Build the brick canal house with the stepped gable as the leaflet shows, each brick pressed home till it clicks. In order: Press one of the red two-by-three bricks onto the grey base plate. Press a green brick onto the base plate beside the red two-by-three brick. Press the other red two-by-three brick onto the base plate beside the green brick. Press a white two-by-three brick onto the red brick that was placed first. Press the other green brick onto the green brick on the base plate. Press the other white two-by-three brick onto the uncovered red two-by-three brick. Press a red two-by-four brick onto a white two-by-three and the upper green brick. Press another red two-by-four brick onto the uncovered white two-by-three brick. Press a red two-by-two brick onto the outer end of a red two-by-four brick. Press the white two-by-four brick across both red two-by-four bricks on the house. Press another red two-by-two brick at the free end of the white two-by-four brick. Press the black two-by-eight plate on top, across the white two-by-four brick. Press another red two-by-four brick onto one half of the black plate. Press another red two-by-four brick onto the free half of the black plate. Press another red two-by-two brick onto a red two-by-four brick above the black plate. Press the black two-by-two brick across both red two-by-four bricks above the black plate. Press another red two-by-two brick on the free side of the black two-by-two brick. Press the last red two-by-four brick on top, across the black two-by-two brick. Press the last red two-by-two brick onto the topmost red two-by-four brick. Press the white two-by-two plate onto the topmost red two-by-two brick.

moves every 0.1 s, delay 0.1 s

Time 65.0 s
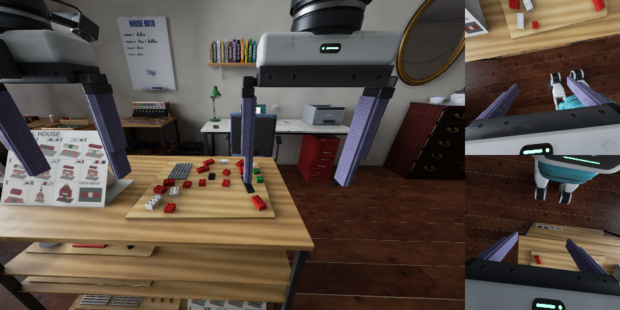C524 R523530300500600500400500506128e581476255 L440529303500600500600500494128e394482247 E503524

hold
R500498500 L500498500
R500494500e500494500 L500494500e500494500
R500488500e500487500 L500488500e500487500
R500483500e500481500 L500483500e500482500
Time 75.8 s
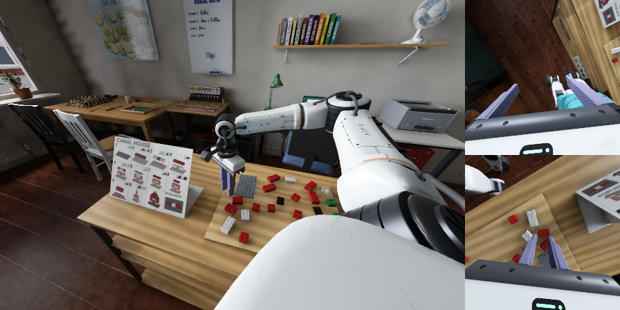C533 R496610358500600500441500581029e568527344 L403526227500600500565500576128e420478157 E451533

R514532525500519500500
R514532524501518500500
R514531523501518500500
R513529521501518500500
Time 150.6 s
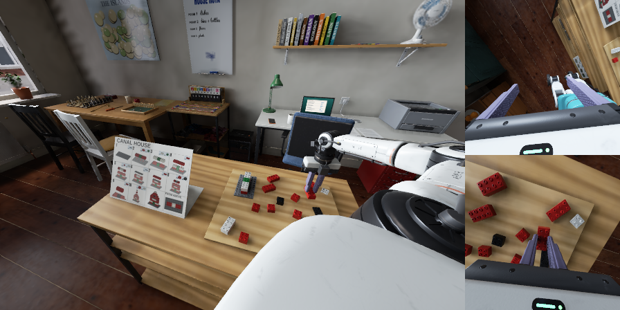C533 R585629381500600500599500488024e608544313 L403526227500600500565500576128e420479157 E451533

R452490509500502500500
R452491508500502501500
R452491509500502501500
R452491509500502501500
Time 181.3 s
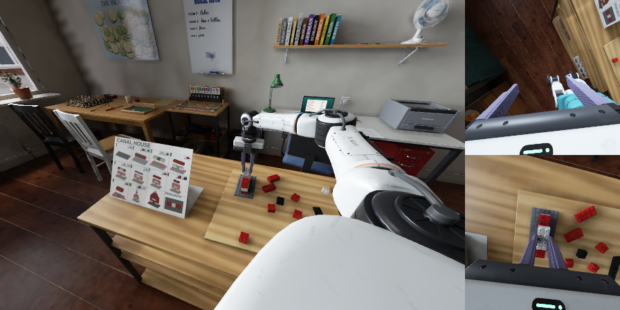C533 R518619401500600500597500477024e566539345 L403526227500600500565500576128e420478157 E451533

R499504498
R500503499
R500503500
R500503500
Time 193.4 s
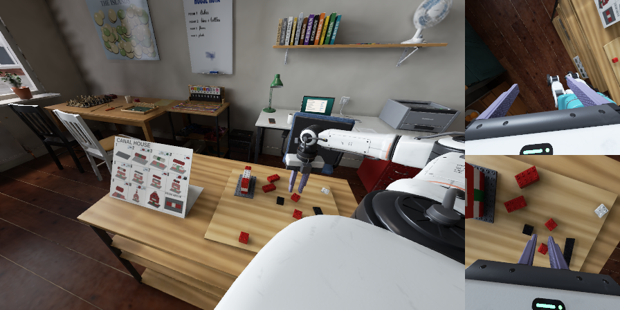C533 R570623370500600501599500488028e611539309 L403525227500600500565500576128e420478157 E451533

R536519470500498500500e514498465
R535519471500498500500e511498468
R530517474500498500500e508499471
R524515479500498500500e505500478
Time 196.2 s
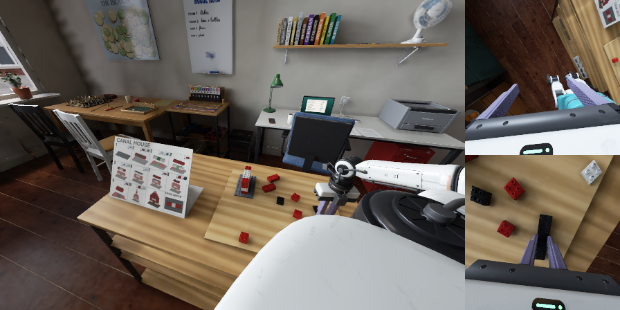C533 R592638350500600501600500493024e619539287 L403525227500600500565500576128e420478157 E451533

R465478524499502500500e493504528
R457482529499502500500
R456485530500502500500
R455485530500503500500
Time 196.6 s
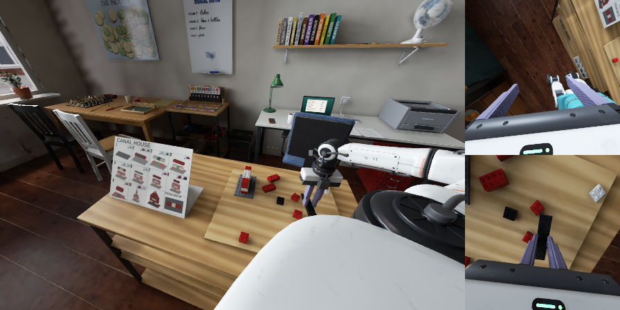C533 R575628362500600500599500489024e614539302 L403526227500600500565500576128e420478157 E451533

R455485529500503500500e479503540
R456486530501502500500e477504538
R456486530501502500500e473500539
R455486530500502500500e470498537
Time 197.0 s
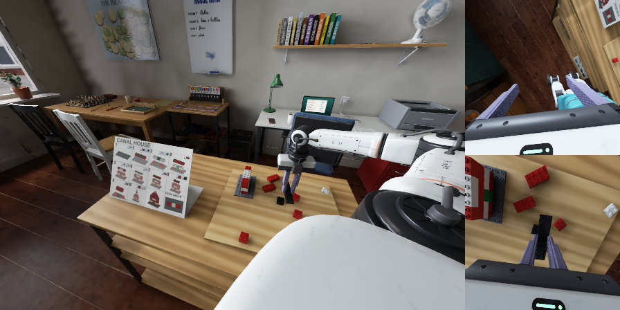C533 R555621375500600500599500486024e603539320 L403525227500600500565500576128e420478157 E451533

R456487530500502500500e467499536
R455488530501503500500
R456488530501503500500
R455488530
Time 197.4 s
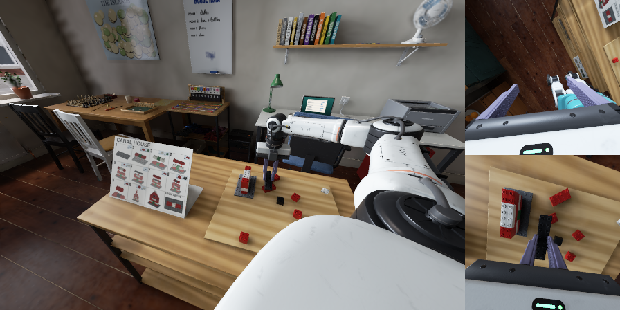C533 R538616387500600500598499482024e592539331 L403525227500600500565500576128e420478157 E451533

R456490529501502500500
R461494526501503500500e459496521
R469498521e465497515
R483508513e480500508
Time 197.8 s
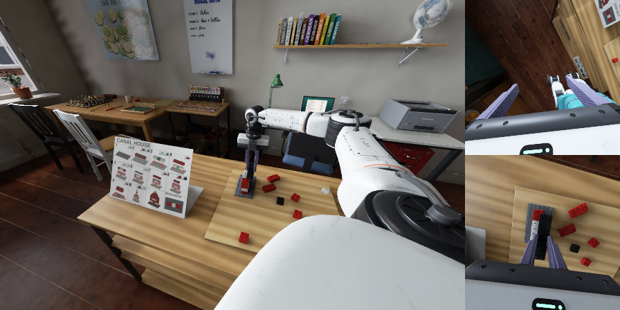C533 R520613398500600500598500479024e573538343 L403526227500600500565500576128e420479157 E451533

R495515505e493503504
R500511501
hold
hold
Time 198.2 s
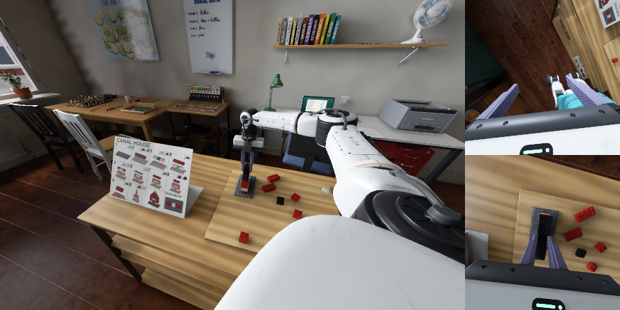C533 R517617401500600500598500479024e567538345 L403525227500600500565500576128e420478157 E451533

R500500500500501500500
hold
hold
R500501500
R500503500
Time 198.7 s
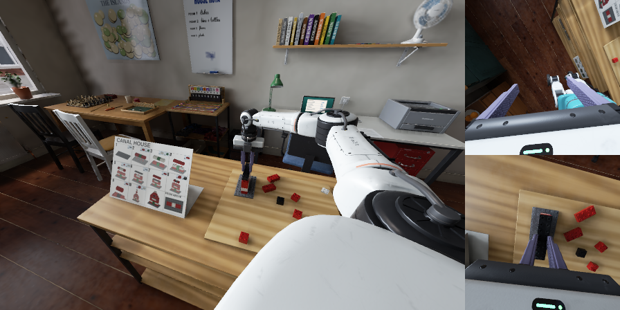C533 R517617401500600500598500478024e567538345 L403525227500600500565500576128e420478157 E451533

R500504500
R500504499
R500503499
R501503500
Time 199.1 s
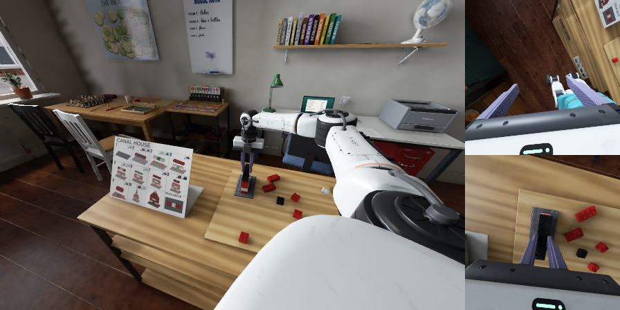C533 R517619400500600500598500478024e567539345 L403525227500600500565500576128e420478157 E451533

R501503500
R500504500
R500506500
R500510500
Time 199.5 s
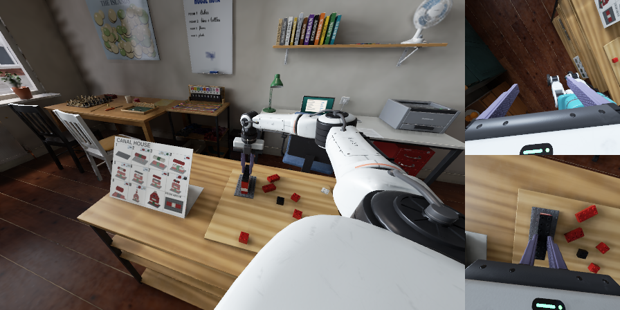C533 R517620401500600500598500478024e567539345 L403525227500600500565500576128e420478157 E451533

R500513500
R500516500
R500520500
R500523500
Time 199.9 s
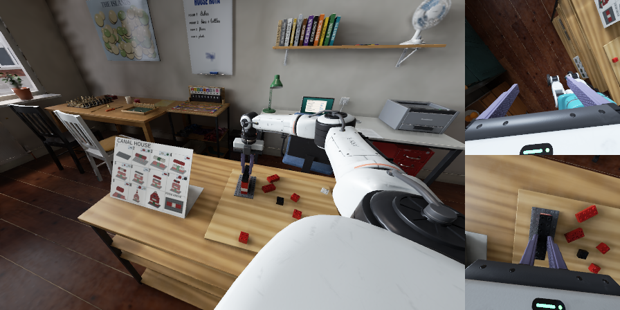C533 R517620401500600501597500478024e566540346 L403526227500600501565499576128e420478158 E451533

hold
R500522500
R500514500
R500507500
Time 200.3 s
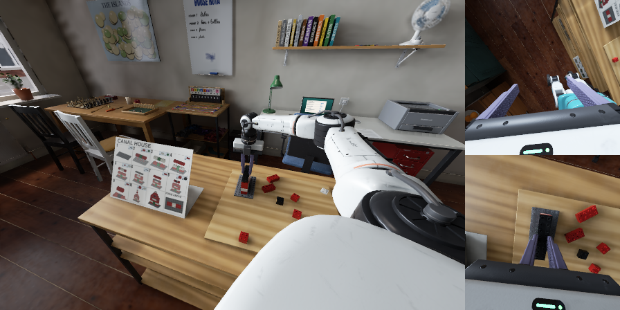C533 R517620402500600501597500478024e566540347 L403526227500600501565499576128e420479158 E451533

R500505500
hold
hold
hold
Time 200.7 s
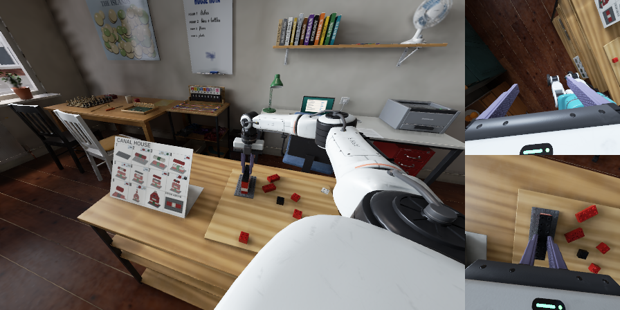C533 R517620401500600501597500478024e567539346 L403525227500600501565499576128e420478157 E451533

R500507500
R500510500
R500513500
R500517500
R500521500
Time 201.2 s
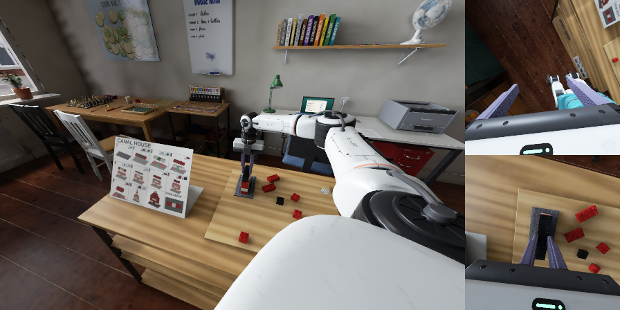C533 R517620401500600501597500478024e566540346 L403526227500600501565499576128e420478158 E451533

R500524500
R500525500
R500523500
R500515500
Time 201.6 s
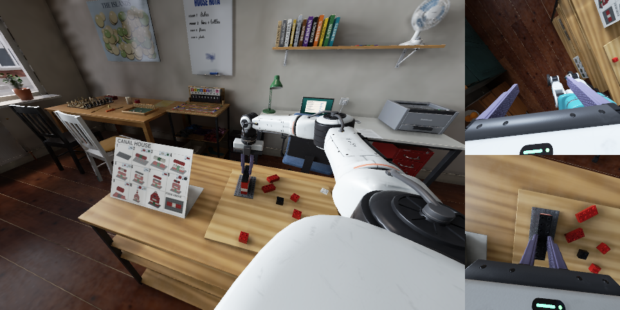C533 R517620402500600501597500478024e566540347 L403526227500600501565499576128e420479158 E451533

R500507500
R500505500
hold
hold
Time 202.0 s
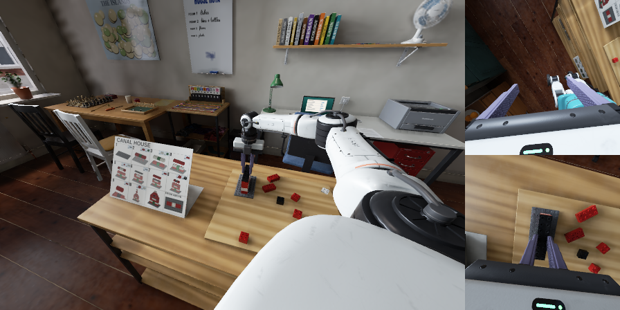C533 R517620401500600501597500478024e567540346 L403525227500600501565499576128e420478157 E451533

hold
R500507500
R500509500
R500513500
R500517500
R500521500
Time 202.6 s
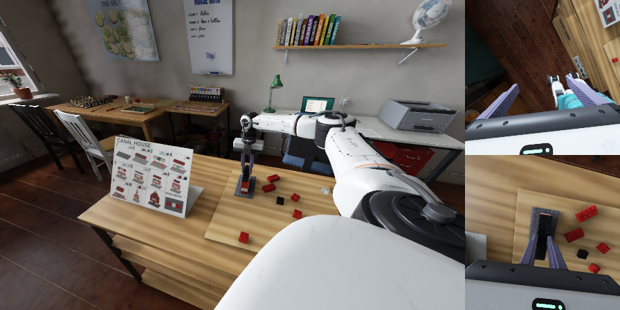C533 R517620401500600501597500478024e566540346 L403526227500600501565499576128e420478158 E451533

R500524500
R500525500
R500523500
R500515500
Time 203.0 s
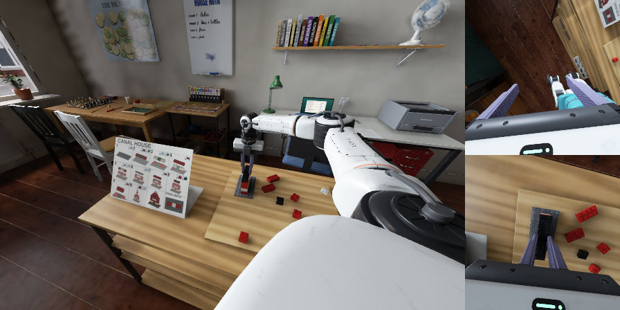C533 R517620402500600501597500478024e566540347 L403526227500600501565499576128e420479158 E451533

R500506500
R500504500
hold
hold
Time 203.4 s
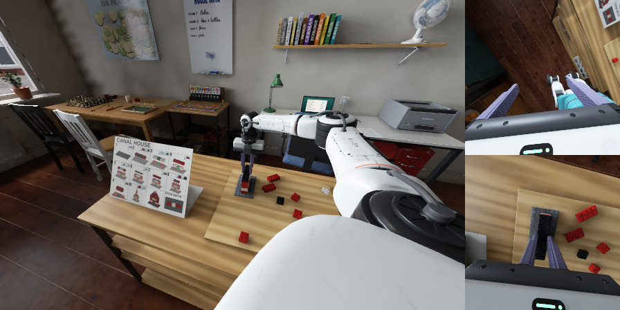C533 R517620401500600501597500478024e567540345 L403525227500600500565500576128e420478157 E451533

hold
R500507500
R500509500
R500513500
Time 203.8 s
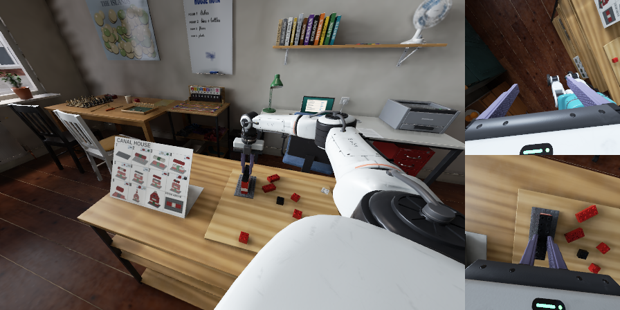C533 R517620401500600501597500478024e567540346 L403525227500600501565499576128e420478157 E451533

R500516500
R500520500
R500524500
hold
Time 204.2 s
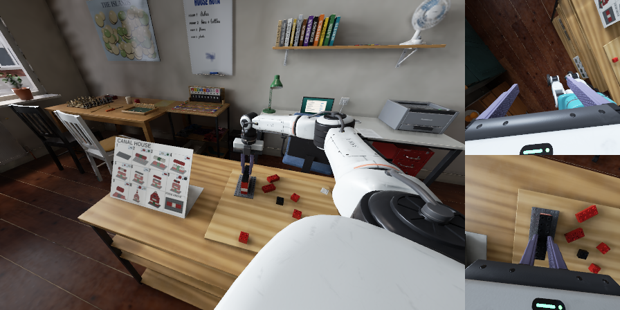C533 R517620402500600501597500478024e566540347 L403526227500600501565499576128e420479158 E451533

R500523500
R500513500
R500504500
R500502500
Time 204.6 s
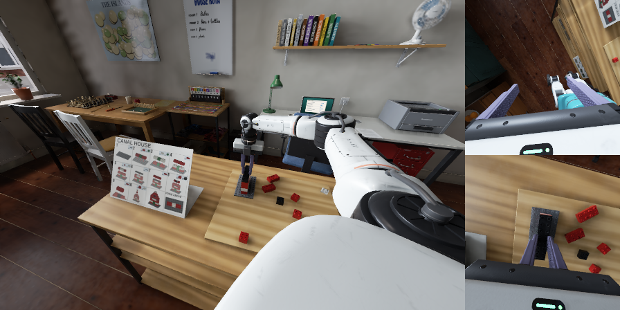C533 R517620401500600501597500478024e567540345 L403525227500600501565499576128e420478157 E451533

hold
hold
hold
R500504500
R500507500
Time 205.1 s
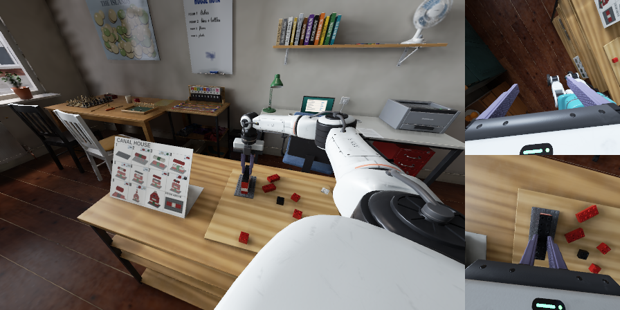C533 R517620401500600501597500478024e567540345 L403525227500600500565500576128e420478157 E451533

R500510500
R500514500
R500518500
R500522500e496502502
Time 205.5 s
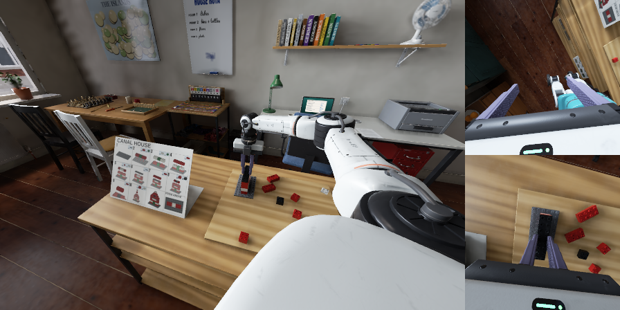C533 R517621402500600501597500478024e566540346 L403526227500600501565499576128e420478158 E451533

hold
R501521500
R501513500
R500504500
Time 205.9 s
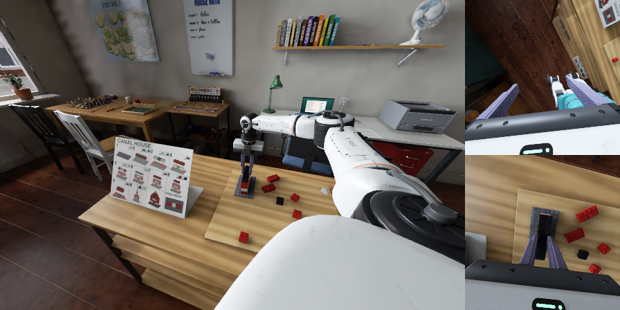C533 R517621402500600501597500478024e566540347 L403526227500600501565499576128e420478158 E451533

R500502500
hold
hold
hold
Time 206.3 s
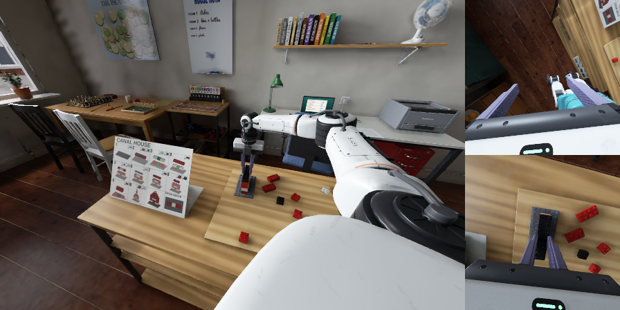C533 R517620401500600501597500478024e567539345 L403525227500600500565500576128e420478157 E451533

R500507500
R500511500
R500516500
R500521500
R500525500
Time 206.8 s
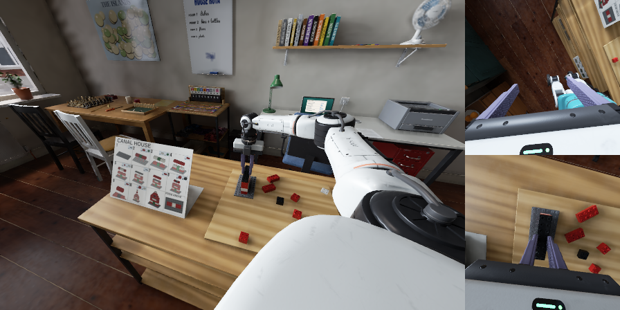C533 R517621402500600501597500478024e566540347 L403526227500600501565499576128e420478158 E451533

R501528500
R501529500
hold
hold
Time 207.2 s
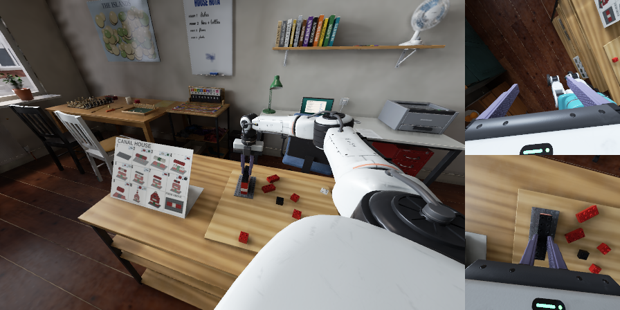C533 R517621402500600501597501478024e565540347 L403526228500600501565499576128e420479159 E451533

R500527500
R500516500
R500505500
R500502500
hold
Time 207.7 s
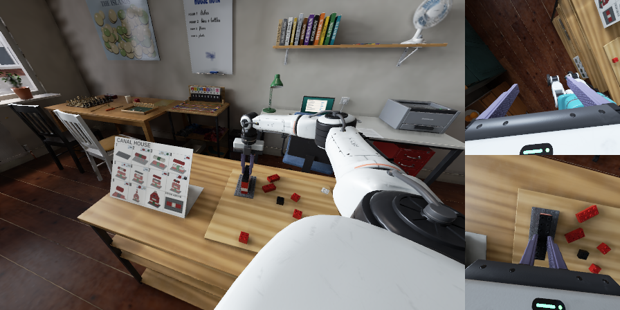C533 R517620401500600500597500478024e567539345 L403525227500600500565500576128e420478157 E451533

hold
hold
R500502500500500500516
hold
hold
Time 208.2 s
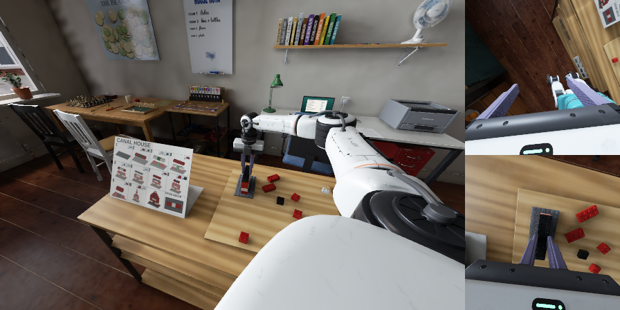C533 R517621401500600500597500478025e567539345 L403525227500600500565500576128e420478157 E451533

hold
R500499500
R500492500500502500500
R502486500500506500488
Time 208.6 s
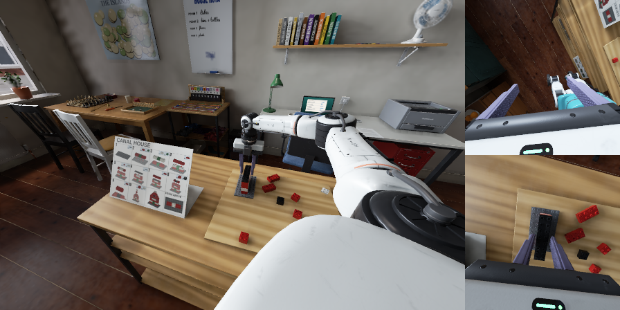C533 R517621400500600500597500477040e567539345 L403525227500600500565500576128e420478157 E451533

R511486498500511500500
R522491495500515500500
R527498494500517500500
R528504494500517500500
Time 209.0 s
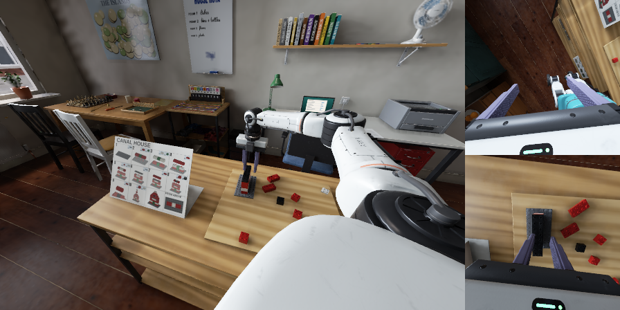C533 R524615399500600501592500460028e574538342 L403525227500600500565500576128e420478157 E451533

R527509494499517500500
R527512494499518500500
R526515495500518500500
R524517495500517500500
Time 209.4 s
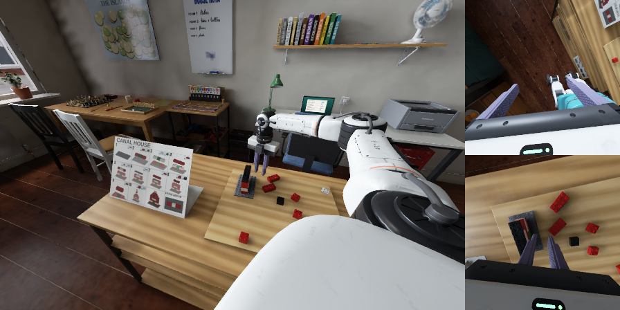C533 R534619397500600500580500440028e581539339 L403525227500600500565500576128e420478157 E451533

R521519495500517500500
R519521496500517500500
R514521497500517500500
R509520498500517500500
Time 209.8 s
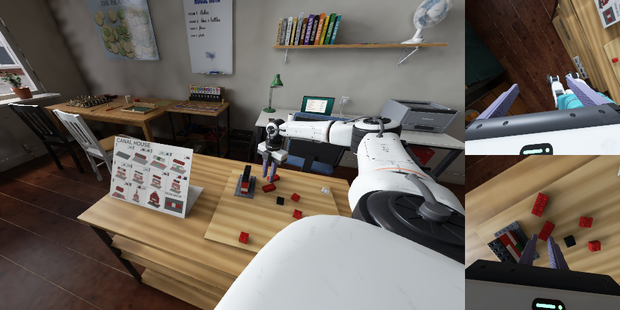C533 R545628395500600500559500419028e586540335 L403525227500600500565500576128e420478157 E451533

R505516499500517500500
R502510500500516500500
R500505500500510500500
hold
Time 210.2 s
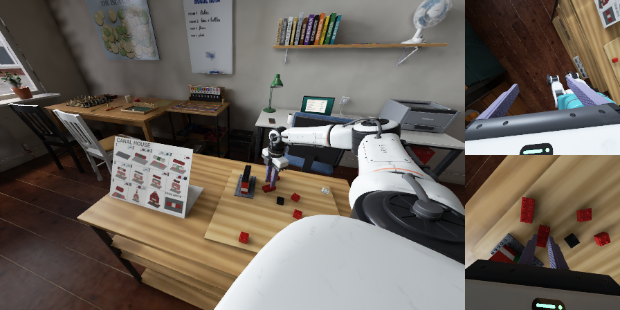C533 R546634394500600500539500408028e586540336 L403525227500600500565500576128e420478157 E451533

hold
hold
R499504500
R499509499500500500500
R500511499
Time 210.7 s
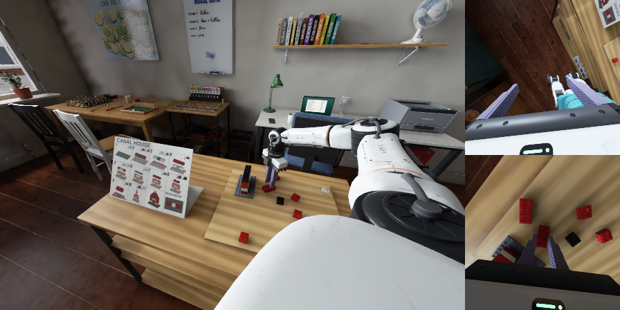C533 R546635394500600500536500407028e586541336 L403525227500600500565500576128e420478157 E451533

R500510500
hold
R500502500
R500502500500500500471
